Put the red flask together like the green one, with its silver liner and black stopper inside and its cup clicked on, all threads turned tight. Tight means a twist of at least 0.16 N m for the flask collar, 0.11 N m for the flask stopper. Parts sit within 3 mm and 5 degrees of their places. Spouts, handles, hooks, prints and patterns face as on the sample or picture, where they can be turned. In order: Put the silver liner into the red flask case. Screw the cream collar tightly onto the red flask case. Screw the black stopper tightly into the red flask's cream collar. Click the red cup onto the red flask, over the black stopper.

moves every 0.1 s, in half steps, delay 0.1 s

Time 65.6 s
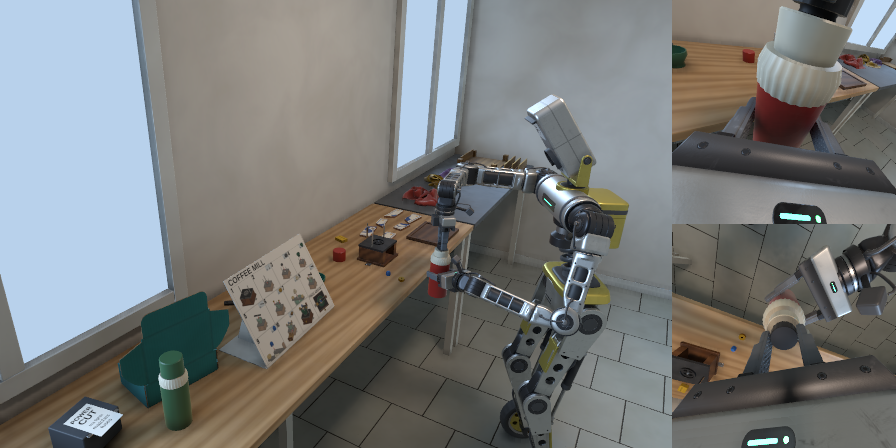C522 R601697670500600500498500400035e633647735 L599723674459521589591500542068e682719586

R500500500500604500500
R500500500500604500500
R500500500500604500500e499492498
R500500500500604500500
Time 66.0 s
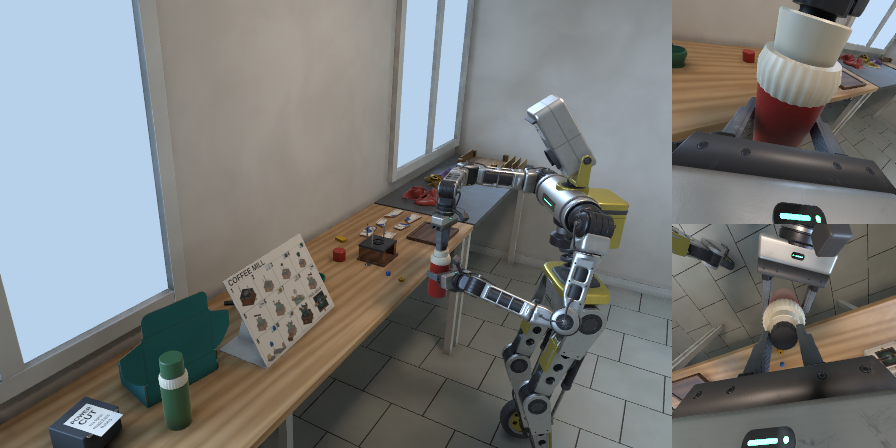C522 R601697670500600499428499430035e633647735 L599723674459521589591500542068e682719586

R501500502502604499500
R501500502502604499500
R500500500500604500500
R502500499500604500500
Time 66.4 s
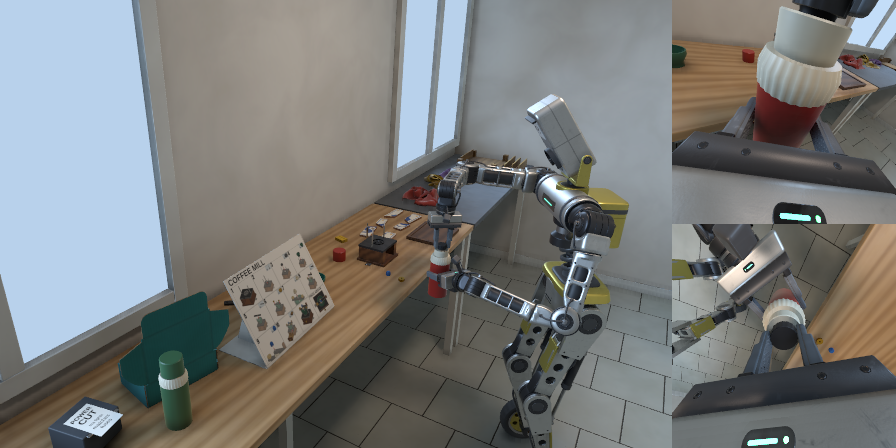C522 R601697670500600500400500501035e633646735 L599723674459521589591499542068e683719586

R502500499502604499500
R502500499501604497500
R501500502499604498500
R501500502500604500500
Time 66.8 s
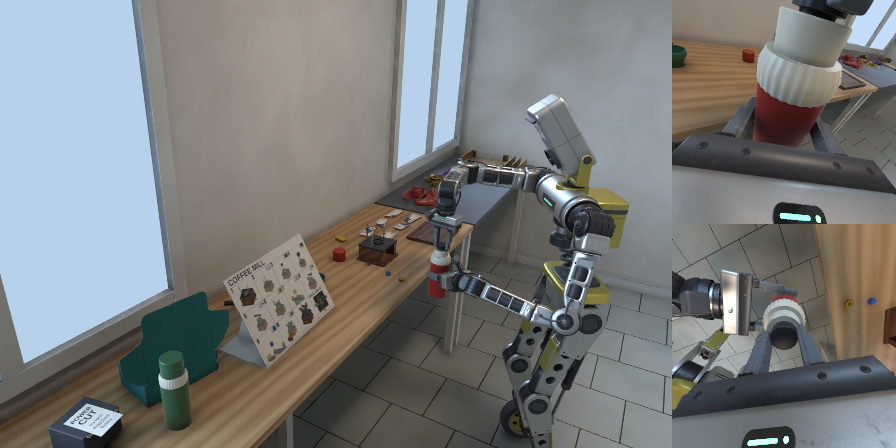C522 R601697670499600500430500571035e633646735 L600723674459521589591499542068e683719586

R502500499502604499500e501490497
R502500499501604497500
R502500499499604498500
R501500502499604498500
